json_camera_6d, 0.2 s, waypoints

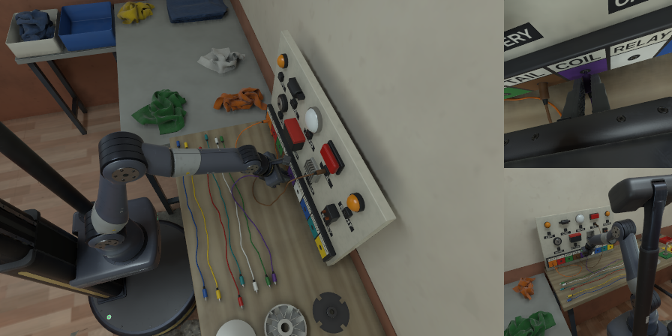R 120 29 987, 59 24 77, 27 84 -48, 12. Base. Camera 925, 4 -52 -86
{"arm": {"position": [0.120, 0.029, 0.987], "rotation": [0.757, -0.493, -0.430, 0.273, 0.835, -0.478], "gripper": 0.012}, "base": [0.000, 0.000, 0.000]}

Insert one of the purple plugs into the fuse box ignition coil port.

{"arm": {"position": [0.130, 0.028, 0.990], "rotation": [0.742, -0.498, -0.450, 0.272, 0.836, -0.476], "gripper": 0.000}, "base": [0.000, 0.000, 0.000]}
